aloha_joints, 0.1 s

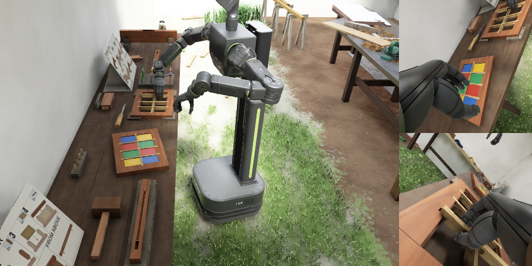R joints 27 70 -62 95 136 -44 -103, 395 -259 32, 11 30 -95, 14 94 31, 14, tips 13 24 104, 17 51 106, 3 50 105, -11 49 102, -23 46 92. L joints 129 100 -123 120 -77 64 154, 397 357 268, 0 0 -100, -70 72 0, 39, tips 13 -14 105, 17 -65 106, 3 -65 105, -11 -66 102, -23 -68 92. Torso joints 737. Base. Camera 747 1710 1076, -25 -79 -55, -96 28 2
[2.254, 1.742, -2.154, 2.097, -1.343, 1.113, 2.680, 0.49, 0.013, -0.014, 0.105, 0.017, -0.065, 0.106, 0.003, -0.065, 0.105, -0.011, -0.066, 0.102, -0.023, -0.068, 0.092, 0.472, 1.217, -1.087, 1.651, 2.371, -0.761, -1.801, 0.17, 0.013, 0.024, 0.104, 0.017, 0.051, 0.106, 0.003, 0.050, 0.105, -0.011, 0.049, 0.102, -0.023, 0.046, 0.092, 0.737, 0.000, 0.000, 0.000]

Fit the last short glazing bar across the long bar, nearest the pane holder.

[2.254, 1.742, -2.154, 2.097, -1.343, 1.113, 2.681, 0.49, 0.013, -0.013, 0.105, 0.017, -0.065, 0.106, 0.003, -0.065, 0.105, -0.010, -0.066, 0.102, -0.023, -0.068, 0.092, 0.548, 1.233, -1.160, 1.711, 2.194, -0.717, -1.615, 0.00, 0.013, 0.034, 0.102, 0.017, 0.045, 0.104, 0.004, 0.047, 0.104, -0.010, 0.047, 0.101, -0.023, 0.047, 0.092, 0.737, 0.000, 0.000, 0.000]
